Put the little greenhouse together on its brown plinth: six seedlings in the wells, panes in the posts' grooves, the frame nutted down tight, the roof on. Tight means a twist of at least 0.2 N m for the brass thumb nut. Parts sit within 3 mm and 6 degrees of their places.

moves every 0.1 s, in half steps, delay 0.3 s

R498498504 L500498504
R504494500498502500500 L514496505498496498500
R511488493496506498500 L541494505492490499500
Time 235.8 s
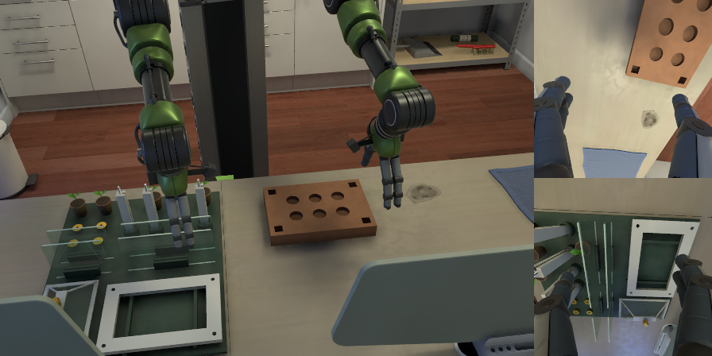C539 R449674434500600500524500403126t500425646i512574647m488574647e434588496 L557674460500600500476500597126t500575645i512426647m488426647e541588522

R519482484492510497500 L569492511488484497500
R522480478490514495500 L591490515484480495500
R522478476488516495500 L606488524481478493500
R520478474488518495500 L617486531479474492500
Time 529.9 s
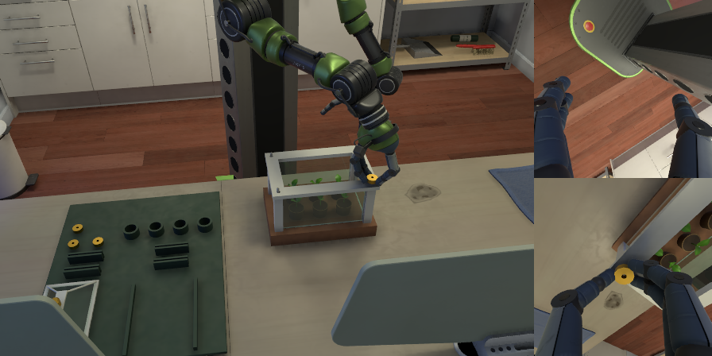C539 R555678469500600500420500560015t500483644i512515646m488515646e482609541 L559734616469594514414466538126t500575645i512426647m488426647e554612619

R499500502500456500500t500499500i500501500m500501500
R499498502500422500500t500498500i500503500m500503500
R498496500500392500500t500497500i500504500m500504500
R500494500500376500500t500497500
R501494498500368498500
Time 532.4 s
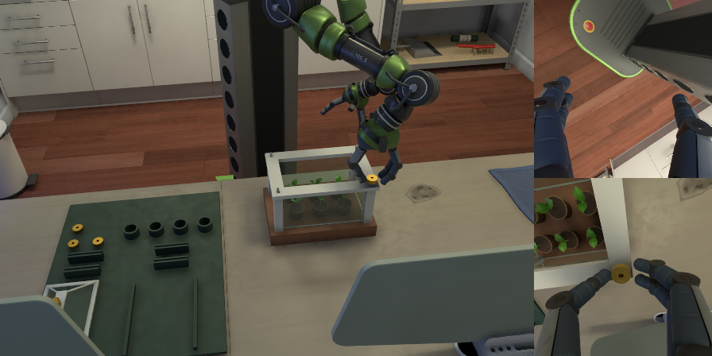C539 R556678469501600501597499525029t500476645i512522646m488522646e507597526 L559734616469594514414466538126t500575645i512426647m488426647e554612619

R497498503496366499500
R499498502498364499500
R498500500498366499500
R498498499498370499500
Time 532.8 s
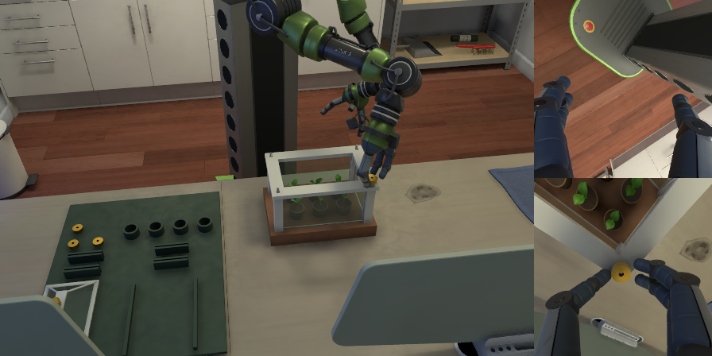C539 R555678469500600501550499587029t500476645i512522646m488522646e495605536 L559734616469594514414466538126t500575645i512426647m488426647e554612619

R498498499497376497500
R500496498497398497500
R501498498497436497500
hold
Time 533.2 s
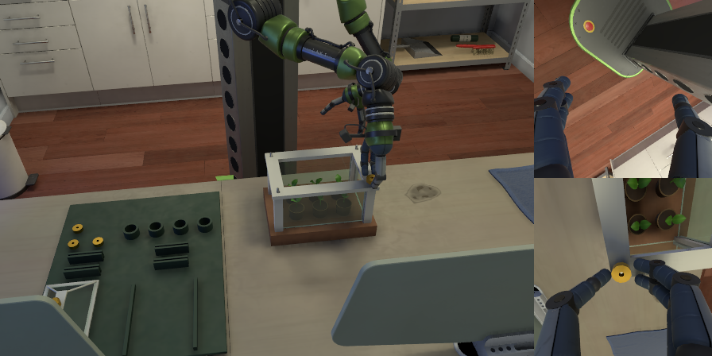C539 R555678469499600501474499597029t500476645i512522646m488522646e485609542 L559734616469594514414466538126t500575645i512426647m488426647e554612619

hold
hold
R499498502501500498500
hold
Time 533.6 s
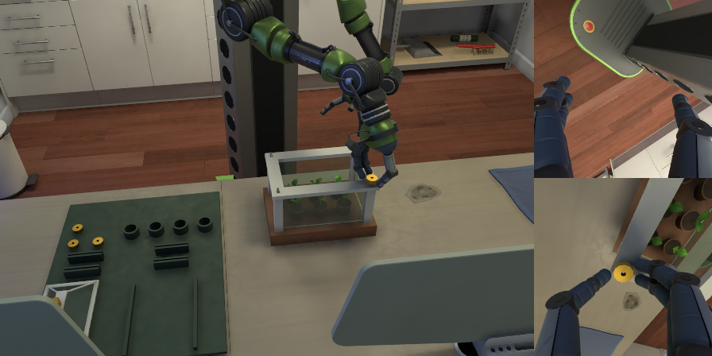C539 R555678469499600499441500581029t500476645i512522646m488522646e483609542 L559734616469594514414466538126t500575645i512426647m488426647e554612619

hold
hold
R496500501500502500500t500502500i500498500m500498500
R494502501500504500500t500511500i500490500m500490500
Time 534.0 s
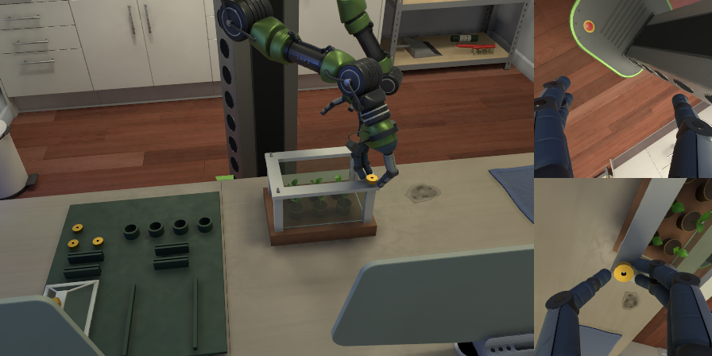C539 R555678469501600500441500581029t500476645i512522646m488522646e483609542 L560734616469594514414466538126t500575645i512426647m488426647e554612619

R494502501500510500500t500502500i500499500m500499500
R496500501500520500500t500501500i500499500m500499500
R497500503500550500500t500501500i500499500m500499500
R499498502500584500500t500507498i500495499m500495499
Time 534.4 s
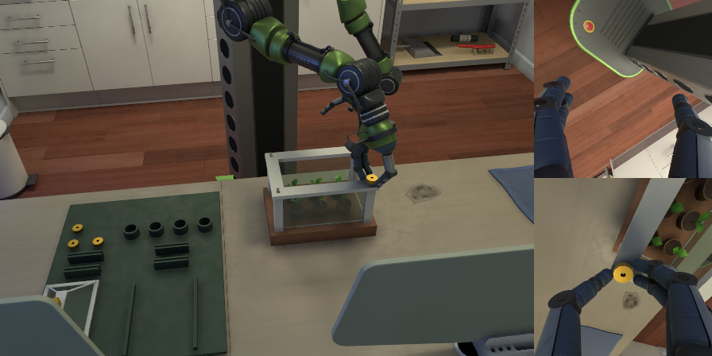C539 R555678469501600500443500582019t500481645i512517646m488518646e483609542 L559734616469594514414466538126t500575645i512426647m488426647e554612619

R499498502500610500500t500511497i500492498m500492498
R500498500500624500500t500511496i500492498m500492498
R502498500498632500500m500493498
R502498500499634502500
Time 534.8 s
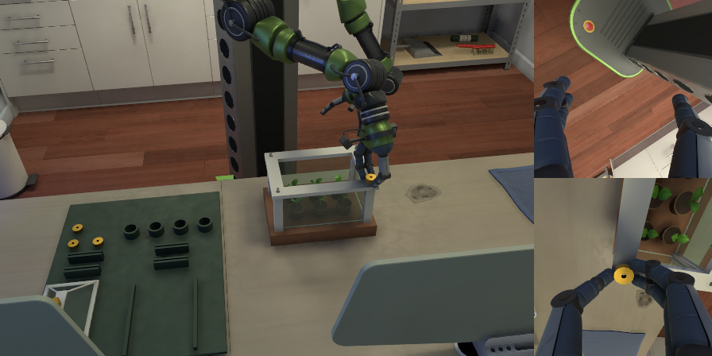C539 R554678469500600501480499598016t500483645i512516646m488516646e486609541 L559734616469594514414466538126t500575645i512426647m488426647e554612619

R500496500499634502500i500493498m500493498
R498496500500634502500
R498496500500634502500
R498496500500634502500
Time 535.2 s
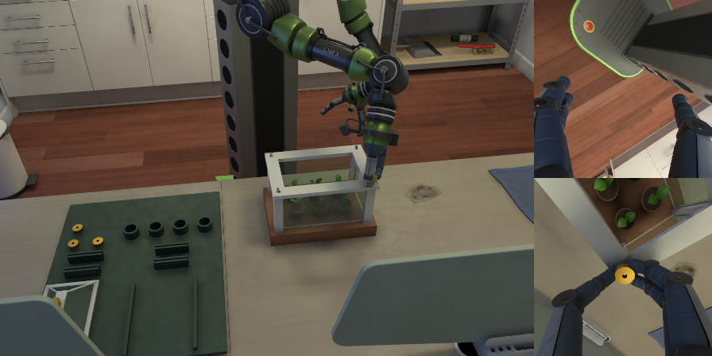C539 R555678469501600500554499584015t500484645i512515646m488516646e497604535 L559734616469594514414466538126t500575645i512426647m488426647e554612619

R498496500502634501500
R498496500502634501500
R499496502502634500500
R497496503502636500500
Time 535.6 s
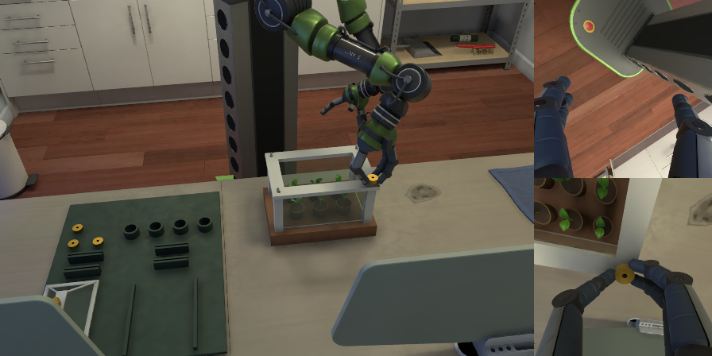C539 R555678469501600499598499521015t500484645i512515646m488516646e508596525 L560734616469594514414466538126t500575645i512426647m488426647e554612619

R497496503504636499500
R497496503504636499500
R499496502504634499500
R499496502503634497500
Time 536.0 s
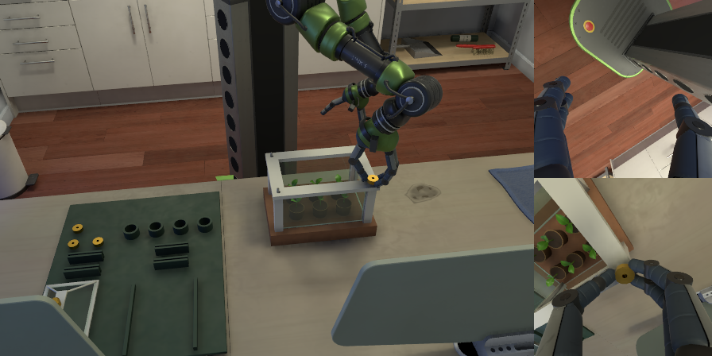C539 R555678469500600498583499445015t500484645i512515646m488516646e512588515 L560734616469594514414466538126t500575645i512426647m488426647e554612619

R499496502501634498500
R499498502501636498500
R499498502501636496500
R500496502501636496500
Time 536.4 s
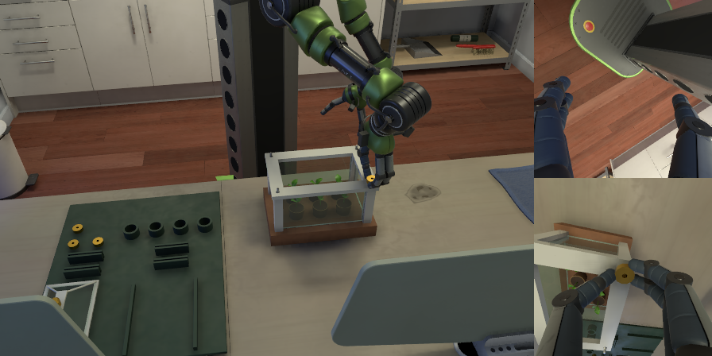C539 R555678469499600499520499402015t500484645i512515646m488516646e506591513 L560734616469594514414466538126t500575645i512426647m488426647e554612619

R499496504501636496500
R501496504501634496500
R499496504501634494500
R499496502499636494500
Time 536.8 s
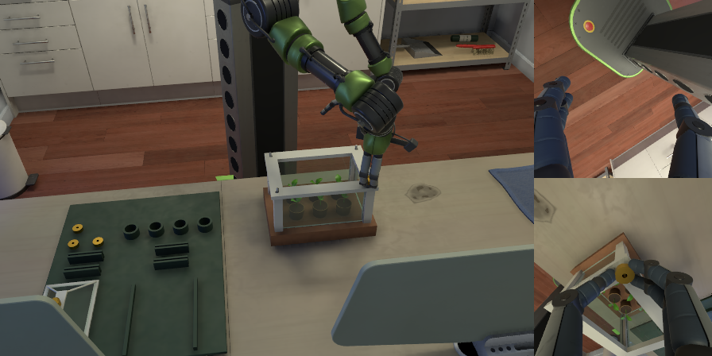C539 R555678468498600499444498417015t500484645i512515646m488516646e495600521 L559734616469594514414466538126t500575645i512426647m488426647e554612619

R499498502499636496500
R500498502499636496500
R500496502497630497500
R500496502497624497500
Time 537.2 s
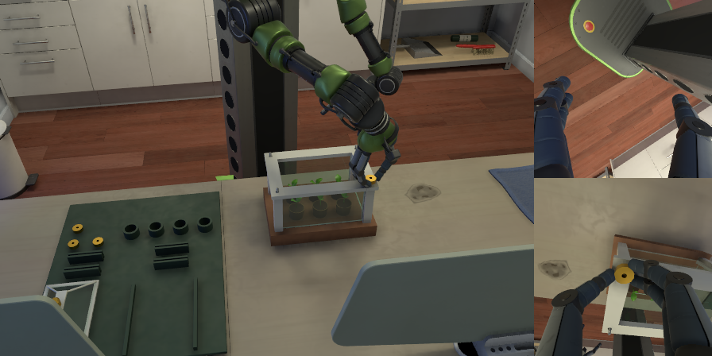C539 R554678469498600501402498482015t500483645i512515646m488515646e486607533 L559734616469594514414466538126t500575645i512426647m488426647e554612619

R502496500497598495500
R502496500495560495500
hold
R500496500498508499500
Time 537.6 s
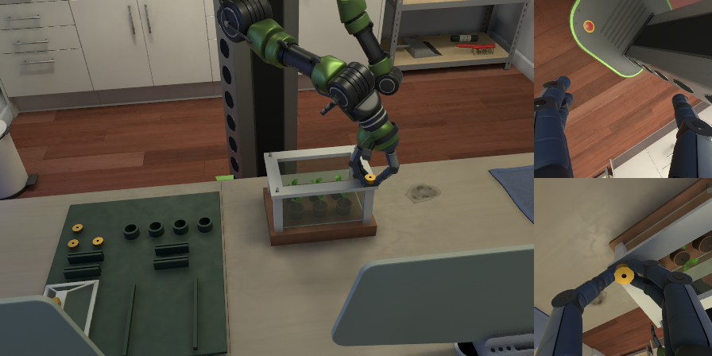C539 R554678469499600501414499551015t500483645i512515646m488515646e482609541 L560734616469594514414466538126t500575645i512426647m488426647e554612619

hold
hold
hold
hold
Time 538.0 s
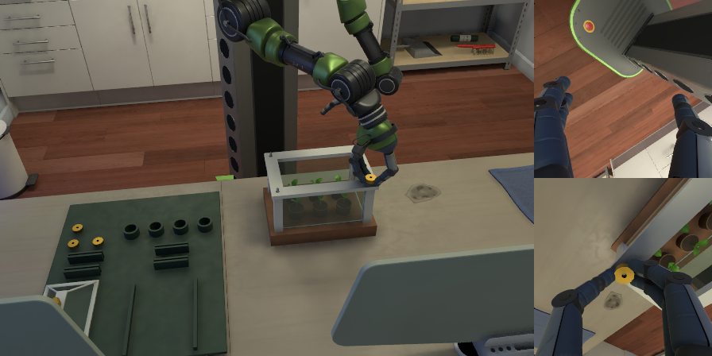C539 R555678469500600500420500561015t500483645i512515646m488515646e482610542 L559734616469594514414466538126t500575645i512426647m488426647e554612619

hold
R498496500500500500500
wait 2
R499496502500496500500t500507498i500495498m500495498
R499496502500488500500t500502499i500498499m500498499
R499494502500456500500t500499500i500501500m500501500
R498494500500422500500t500498500i500502500m500502500
R498494500500392500500t500497500i500503500m500504500
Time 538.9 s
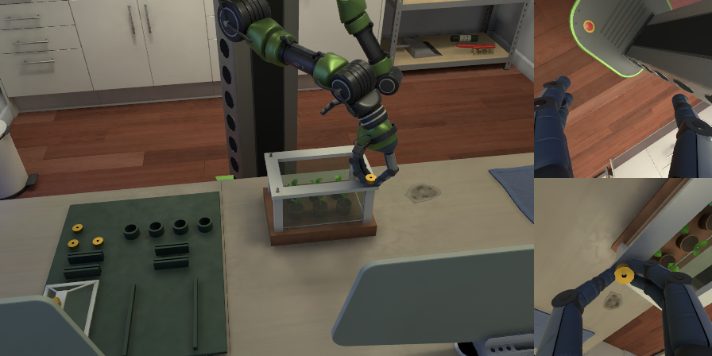C539 R555678469500600500419500559016t500483645i512515646m488515646e482610542 L559734616469594514414466538126t500575645i512426647m488426647e554612619

R498496500500376498500t500497500i500504500m500504500
R500496500500368498500
R500496500501366498500t500498500
R500496502501364498500t500499500i500502500m500502500
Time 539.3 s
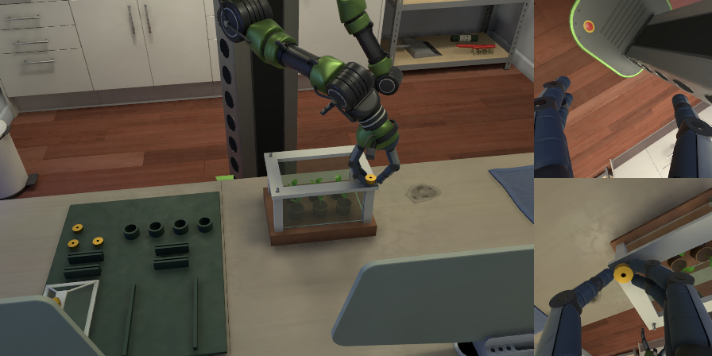C539 R554678469499600500400499508023t500479645i512518646m488519646e484608537 L559734616469594514414466538126t500575645i512426647m488426647e554612619

R500498502502364500500i500502500m500502500
R500498502502364500500
R500498502500366502500t500499500
R499498502500366502500
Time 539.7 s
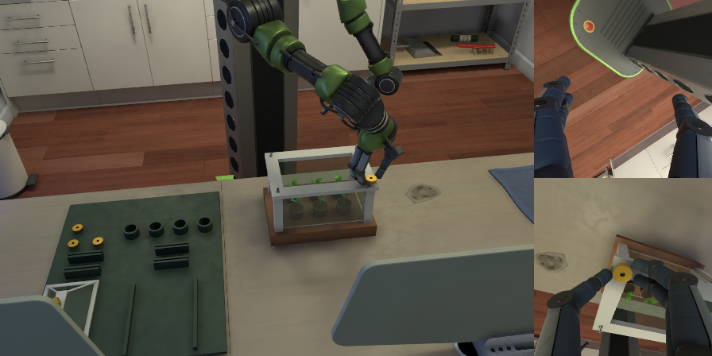C539 R554678469500600499424500435027t500477645i512521646m488521646e491603526 L559734616469594514414466538126t500575645i512426647m488426647e554612619

R499498504500366502500
R499496504500366502500
R499496504501366504500
R497496503501366504500
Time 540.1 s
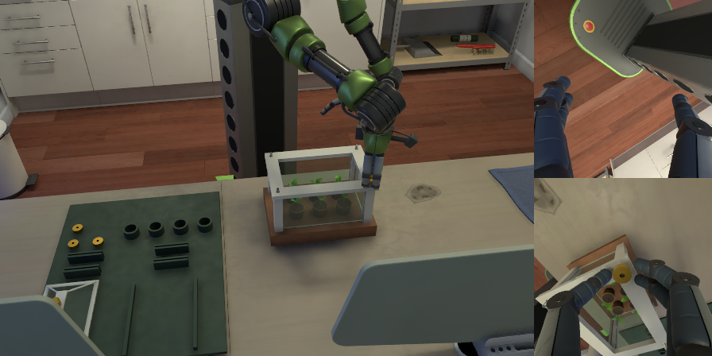C539 R555678468501600499494499400028t500477645i512522646m488522646e501594515 L559734616469594514414466538126t500575645i512426647m488426647e554612619

R497496503500364502500
R497498503500364502500
R497498503499364502500
R497498503497366503500
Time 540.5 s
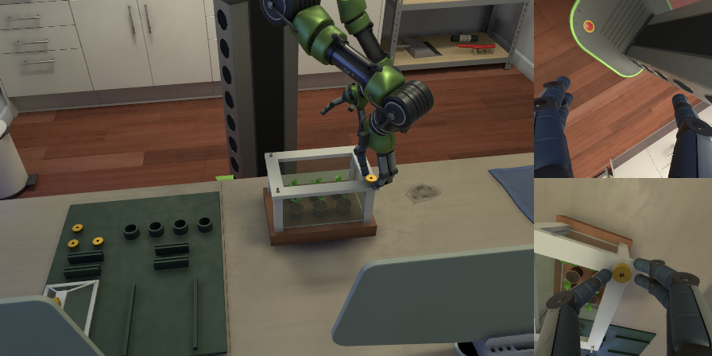C539 R555677468501600500567499425029t500476645i512522646m488522646e510588513 L560734616469594514414466538126t500575645i512426647m488426647e554612619

R497498503497366503500
R499498502498366500500
R499500502498364500500
R496500501498364500500
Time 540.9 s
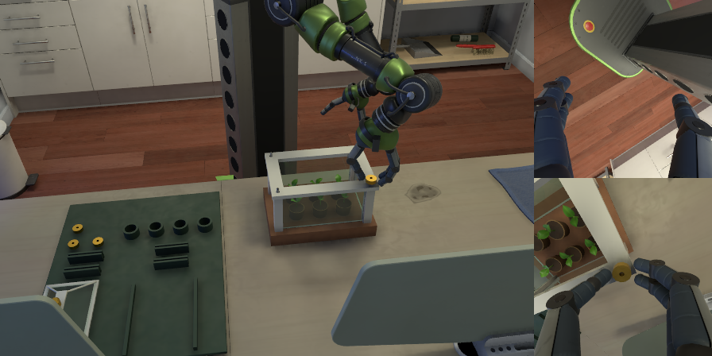C539 R555677469501600500600499495029t500476645i512522646m488522646e510593521 L559734616469594514414466538126t500575645i512426647m488426647e554612619

R496500501496364501500
R496498501496366501500
R496498501496366499500
R497498503498366499500
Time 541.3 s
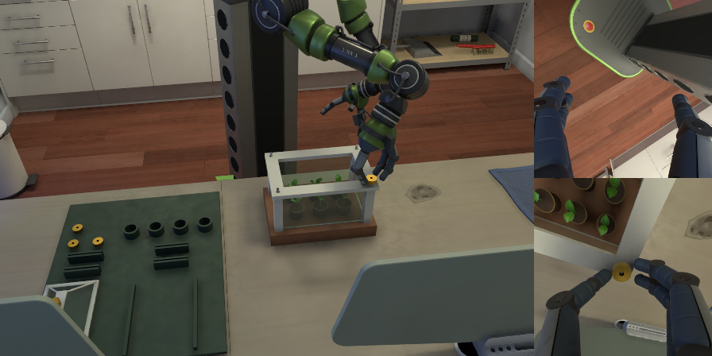C539 R555678469500600501573499568029t500476645i512522646m488522646e501602532 L560734616469594514414466538126t500575645i512426647m488426647e554612619

R499498502498366499500
R498498500498370499500
R500498498499376496500
R500498498499398496500
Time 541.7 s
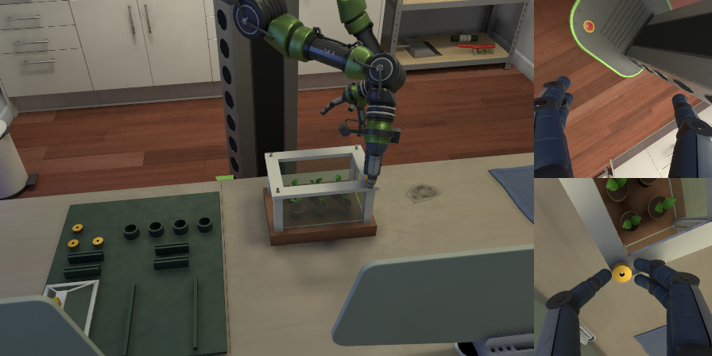C539 R554677469499600501502499600029t500476645i512522646m488522646e489608540 L559734616469594514414466538126t500575645i512426647m488426647e554612619

R501496498497436495500
R500498500
hold
hold
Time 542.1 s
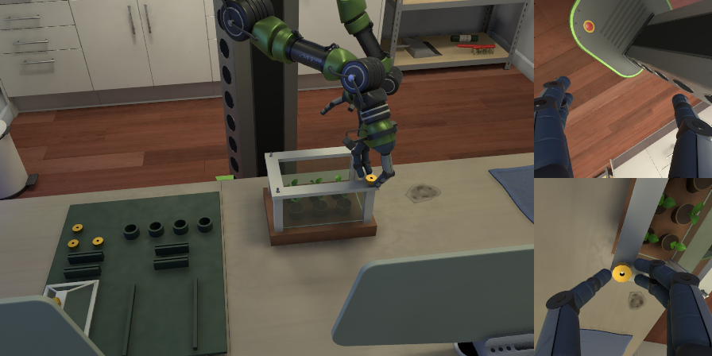C539 R555677469499600500444499583029t500476645i512522646m488522646e483609542 L559734616469594514414466538126t500575645i512426647m488426647e554612619

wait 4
R499502502
hold
hold
hold
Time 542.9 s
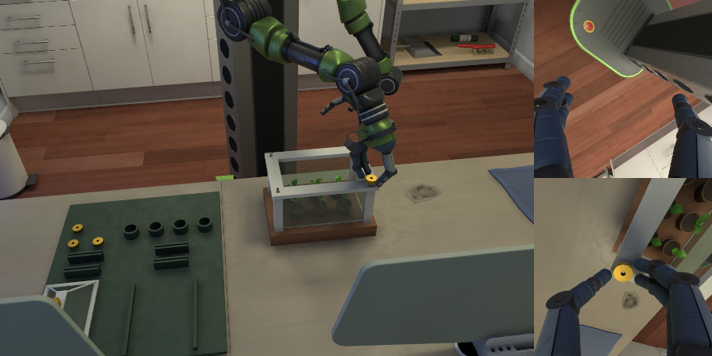C539 R555677469501600500441501581029t500476645i512522646m488522646e482610543 L559734616469594514414466538126t500575645i512426647m488426647e554612619

R498500500t500503500i500497500m500497500
R498502500500504500500t500510500i500490500m500490500
R498502500500508500500t500502500i500498500m500498500
R498500500500520500500t500502500i500498500m500498500
R499500502502550500500t500502499i500498499m500499499
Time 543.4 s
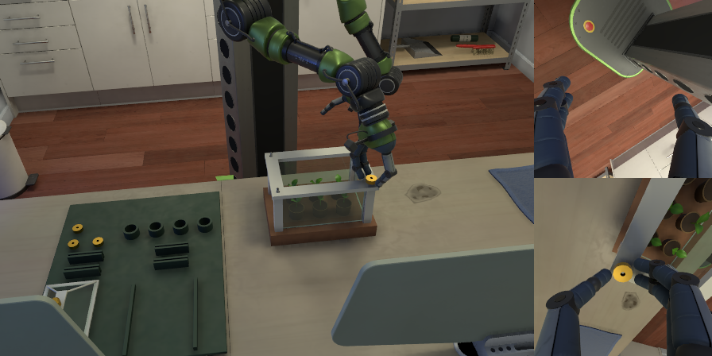C539 R555678469501600500441501581026t500478645i512521646m488521646e482610543 L559734616469594514414466538126t500575645i512426647m488426647e554612619

R499500502502584500500t500507498i500495499m500495499
R499498502500612500500t500511497i500492498m500492498
R500498500499626502500t500511496i500492497m500491497
R500496500498632500500i500493498
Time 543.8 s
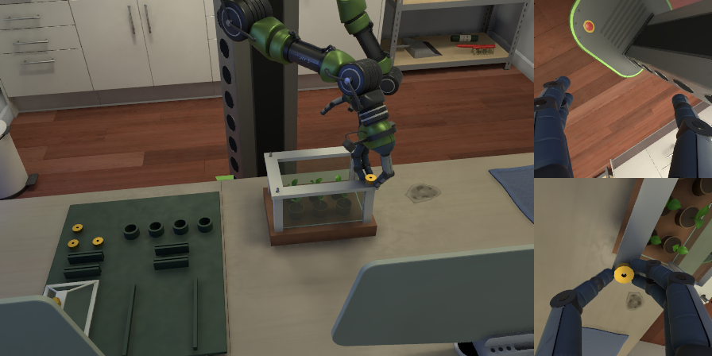C539 R554678469500600501457500590020t500481645i512517646m488518646e484609542 L559734616469594514414466538126t500575645i512426647m488426647e554612619

R500496500498634500500
R500496500498634500500
R500496500500634502500
R500496500500634502500
